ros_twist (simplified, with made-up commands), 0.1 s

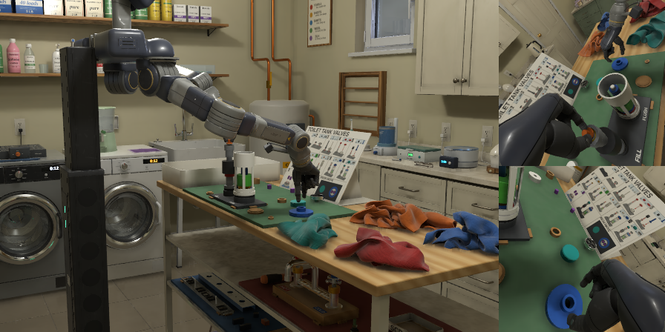R 536 -312 76, 0 0 -100, 77 64 0, 31, tips 15 15 125, 15 78 125, 6 43 74, -10 41 66, -22 40 59. L 441 43 244, 0 1 -100, -76 65 0, 0, tips 16 -36 124, 16 -58 125, 6 -44 65, -10 -42 57, -22 -41 52. Base. Camera -468 -1840 451, 46 87 -15, 88 -47 0

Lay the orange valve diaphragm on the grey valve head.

right_twist: {linear: {x: 0.000, y: 0.000, z: 0.000}, angular: {x: 0.00, y: 0.00, z: 0.00}}
right_gripper: {position: 0.031}
right_thumb: {thumb_x: 0.000, thumb_y: 0.000, thumb_z: 0.000}
right_index: {index_x: 0.000, index_y: 0.000, index_z: 0.000}
right_middle: {middle_x: 0.000, middle_y: 0.000, middle_z: 0.000}
right_ring: {ring_x: 0.000, ring_y: 0.000, ring_z: 0.000}
right_little: {little_x: 0.000, little_y: 0.000, little_z: 0.000}
left_twist: {linear: {x: -0.001, y: 0.001, z: -0.025}, angular: {x: 0.00, y: 0.00, z: 0.00}}
left_gripper: {position: 0.000}
left_thumb: {thumb_x: 0.000, thumb_y: 0.000, thumb_z: 0.000}
left_index: {index_x: 0.000, index_y: 0.000, index_z: 0.000}
left_middle: {middle_x: 0.000, middle_y: 0.000, middle_z: 0.000}
left_ring: {ring_x: 0.000, ring_y: 0.000, ring_z: 0.000}
left_little: {little_x: 0.000, little_y: 0.000, little_z: 0.000}
cmd_vel: {linear: {x: 0.000, y: 0.000}, angular: {z: 0.00}}
